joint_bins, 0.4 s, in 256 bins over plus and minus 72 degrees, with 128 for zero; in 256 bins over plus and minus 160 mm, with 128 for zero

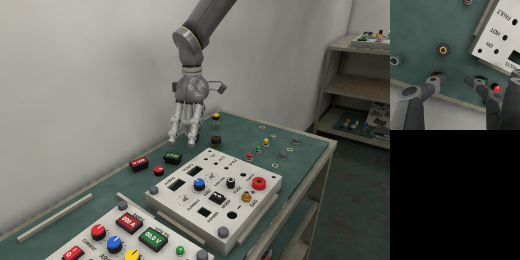R joints 13 60 11 78 -23 53 -127, 697 -51 92, -3 5 -100, -39 92 6, 42, tips 0 -34 176, 30 123 159, 0 32 178, -30 121 160. Torso joints 941. Base. Camera 179 510 501, 60 -65 -48, -75 -66 -5

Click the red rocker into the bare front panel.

130 139 125 109 129 137 131 71 128 128 128 128 128 128 128 128 128 128 127 128 128 128 128 128
